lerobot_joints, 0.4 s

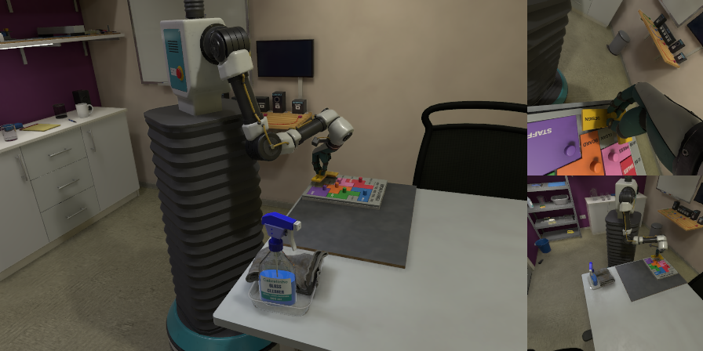R joints 4 13 98 50 -94 -77, 378 -196 73, 3 1 -100, 11 99 1, 7, tips 16 35 124, 24 58 125, 6 56 125, -10 43 56, -22 42 51. Torso joints 444. Base. Camera -603 -1260 664, 51 77 -38, 82 -57 -5
{"j1.pos": 4.3, "j2.pos": 12.8, "j3.pos": 98.4, "j4.pos": 50.0, "j5.pos": -93.7, "j6.pos": -76.9, "grip.pos": 7, "thumb_x.pos": 15.5, "thumb_y.pos": 35.2, "thumb_z.pos": 124.0, "index_x.pos": 24.2, "index_y.pos": 58.1, "index_z.pos": 125.1, "middle_x.pos": 6.3, "middle_y.pos": 55.5, "middle_z.pos": 125.2, "ring_x.pos": -10.0, "ring_y.pos": 43.1, "ring_z.pos": 55.7, "little_x.pos": -22.0, "little_y.pos": 42.1, "little_z.pos": 50.7, "t1.pos": 444.3, "forward.pos": 0.0, "left.pos": 0.0, "turn_left.pos": 0.0}

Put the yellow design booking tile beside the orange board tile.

{"j1.pos": 4.7, "j2.pos": 11.5, "j3.pos": 95.8, "j4.pos": 48.7, "j5.pos": -92.9, "j6.pos": -79.3, "grip.pos": 0, "thumb_x.pos": 15.4, "thumb_y.pos": 44.6, "thumb_z.pos": 121.0, "index_x.pos": 22.6, "index_y.pos": 54.2, "index_z.pos": 123.6, "middle_x.pos": 6.3, "middle_y.pos": 49.5, "middle_z.pos": 122.2, "ring_x.pos": -10.1, "ring_y.pos": 43.3, "ring_z.pos": 55.6, "little_x.pos": -21.6, "little_y.pos": 42.1, "little_z.pos": 50.7, "t1.pos": 444.3, "forward.pos": 0.0, "left.pos": 0.0, "turn_left.pos": 0.0}
